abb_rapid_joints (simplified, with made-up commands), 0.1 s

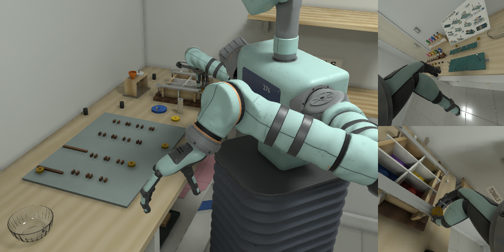R joints -34 29 68 102 64 -136 131, -78 -691 87, 2 5 -100, -84 -55 -4, 19, tips 12 24 104, 20 55 105, 6 56 105. L joints 71 88 -42 113 108 -94 74, 484 314 361, 0 0 -100, -100 0 0, 81, tips 13 10 103, 18 -89 104, 3 -90 105. Torso joints 294. Base. Camera 705 856 828, -37 -80 -48, -91 41 2
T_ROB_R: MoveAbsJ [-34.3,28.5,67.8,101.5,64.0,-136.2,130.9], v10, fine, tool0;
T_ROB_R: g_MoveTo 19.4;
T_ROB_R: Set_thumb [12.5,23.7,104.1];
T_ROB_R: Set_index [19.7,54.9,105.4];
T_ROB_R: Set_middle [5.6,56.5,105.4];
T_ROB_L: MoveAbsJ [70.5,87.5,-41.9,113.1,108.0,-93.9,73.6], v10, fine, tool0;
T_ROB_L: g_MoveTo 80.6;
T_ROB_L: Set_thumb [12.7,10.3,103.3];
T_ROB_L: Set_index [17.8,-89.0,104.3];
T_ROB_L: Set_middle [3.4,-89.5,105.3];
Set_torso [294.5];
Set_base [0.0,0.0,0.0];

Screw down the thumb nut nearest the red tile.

T_ROB_R: MoveAbsJ [-34.3,28.6,67.7,101.6,64.1,-136.6,130.9], v10, fine, tool0;
T_ROB_R: g_MoveTo 5.0;
T_ROB_R: Set_thumb [13.6,38.1,99.6];
T_ROB_R: Set_index [18.7,45.5,102.4];
T_ROB_R: Set_middle [4.5,47.4,101.4];
T_ROB_L: MoveAbsJ [70.5,87.5,-41.9,113.0,108.0,-93.8,73.5], v10, fine, tool0;
Set_base [0.2,-0.1,0.0];
